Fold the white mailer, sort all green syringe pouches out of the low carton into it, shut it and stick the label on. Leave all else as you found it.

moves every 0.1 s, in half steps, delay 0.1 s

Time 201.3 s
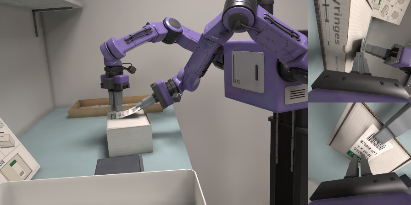C513 R459568526496600500585503447013e514499589 L477567530409541489460409494000e560490481

R502524500 L502502500500500500514
R502514500 L500496500
L512496502
L532496504
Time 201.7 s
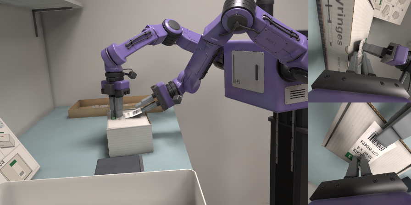C513 R459572526496600500585503448013e514500589 L478568530409541489460409495014e559490482

L551492493501500496500
L561484468501500490500
L555474435502498482500e554460427
L542468409503498476500
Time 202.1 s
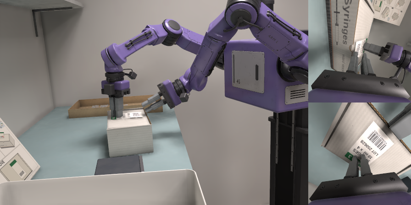C513 R459573526496600499585503448013e514500589 L485567529410543489458410494014e563486480

R500500500 L530464395504500472540
R504488501 L525460388504500470540
R520484503 L525460388504500468540e600482404
R550486507e510466530 L527458391504500468510e598492412
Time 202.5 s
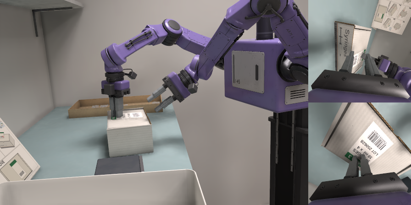C513 R459572526496600500585503448013e514500589 L492561511418556490444417493050e577480462

R559500508 L528458393504500470500e593502420
R543516508 L529456391504500470500e588512427
R518524504 L522466410505500476500
L511480447
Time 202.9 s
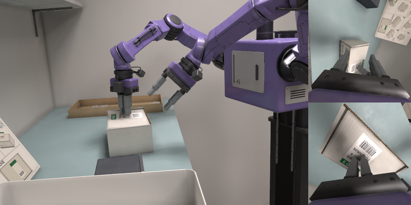C513 R467572527495600499585504448013e516495594 L497553492430571492430429491060e594480447

R500502500 L501494480501500494500
R504488501
R522484503
R550486507 L500500500
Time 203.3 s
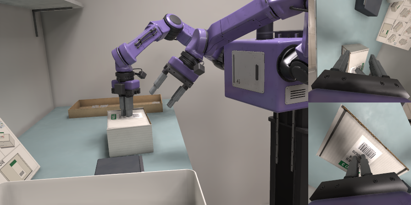C513 R468573528496600500585504448013e516495594 L499551485435575493425434490060e599481443

R559502508
R544516506
R518522502
R502518500
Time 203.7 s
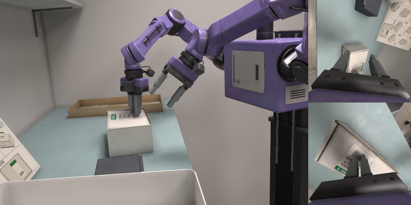C513 R476572529495600500585504448013e518490597 L499551485434575493425434490060e599481443

R499488506
R500452514e508486519
R498422530
R501414555
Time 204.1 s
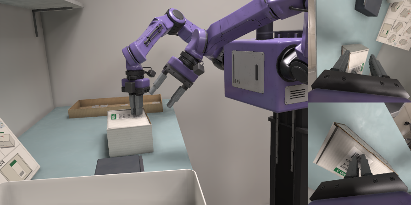C513 R477571529496600500585503448013e519489599 L498551485435575493425434490060e599481443

R502426577500500500540
R500442593500500498540
R499454601500500498536e523484588
R498462605e524492592
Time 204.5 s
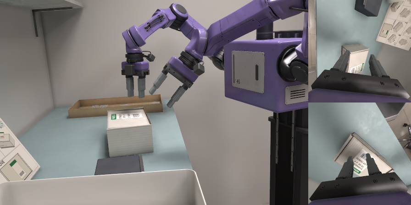C513 R477557541495600499585503447053e524483611 L499551485435575493425434490060e599481443

R498464607e526496590
R500466607e531500585
R501472585e527502568
R501486551
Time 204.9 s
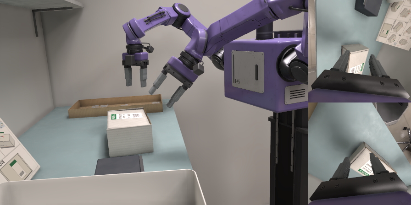C513 R477550560496600499585503448060e528482627 L498551485435575493425434490060e599481443

hold
hold
hold
hold
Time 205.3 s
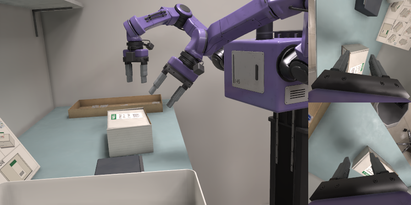C513 R477548566496600499585503448060e530482632 L498551485435575493425434490060e599481443

R500498502
hold
hold
hold
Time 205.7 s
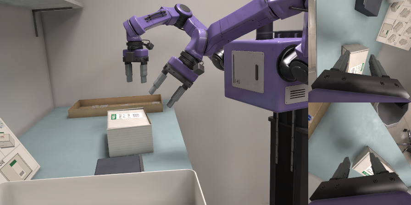C513 R477548567496600499585503448060e530482632 L499551485435575493425434490060e599481443

hold
hold
hold
hold
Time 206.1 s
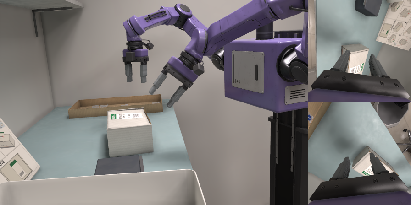C513 R477548566496600499585503448060e530482632 L499551485435575493425434490060e599481443

hold
hold
hold
hold
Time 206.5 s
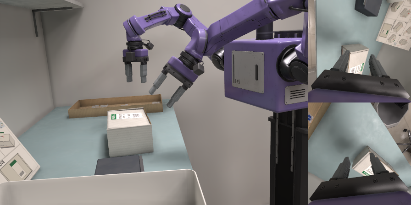C513 R477548566496600499585503448060e530482632 L499551485435575493425434490060e599481443

done
